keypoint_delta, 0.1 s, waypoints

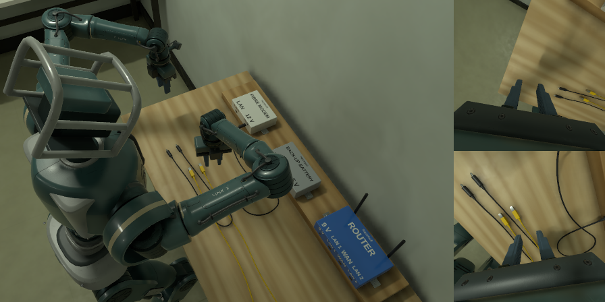R -17 1128 722, -1 100 -1, 98 1 18, 30. L -196 1073 1001, 0 100 0, 63 0 -78, 31. Base. Camera 2033, 2 83 56, 100 -3 0

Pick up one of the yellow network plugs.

R458528538502499492496499514 L500500500 B500500500
